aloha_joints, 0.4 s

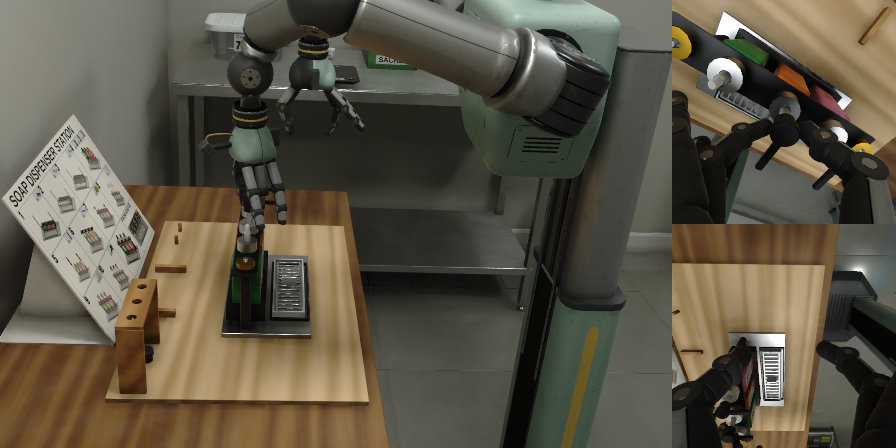R joints 131 50 -121 134 -74 18 -16, 400 -239 262, 0 0 -100, -100 -9 0, 59, tips 0 -39 145, 23 102 129, 0 37 147, -23 103 129. L joints 111 8 -114 95 -67 19 -65, 508 1 199, -1 1 -100, 47 -88 -1, 21, tips 0 21 144, 23 -87 141, 0 -18 146, -23 -77 145. Torso joints 834. Base. Camera 453 1257 764, -7 -90 -43, -100 5 6
[1.935, 0.133, -1.994, 1.653, -1.176, 0.337, -1.142, 0.17, 0.000, 0.021, 0.144, 0.023, -0.087, 0.141, 0.000, -0.018, 0.146, -0.023, -0.077, 0.145, 2.280, 0.878, -2.119, 2.333, -1.290, 0.322, -0.284, 0.47, 0.000, -0.039, 0.145, 0.023, 0.102, 0.129, 0.000, 0.037, 0.147, -0.023, 0.103, 0.129, 0.834, 0.000, 0.000, 0.000]

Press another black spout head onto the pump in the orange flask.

[1.953, 0.137, -1.982, 1.660, -1.192, 0.355, -1.140, 0.18, 0.000, 0.021, 0.143, 0.023, -0.089, 0.140, 0.000, -0.020, 0.146, -0.023, -0.080, 0.144, 2.280, 0.880, -2.119, 2.334, -1.290, 0.322, -0.285, 0.47, 0.000, -0.039, 0.145, 0.023, 0.102, 0.130, 0.000, 0.038, 0.147, -0.023, 0.103, 0.129, 0.834, 0.000, 0.000, 0.000]
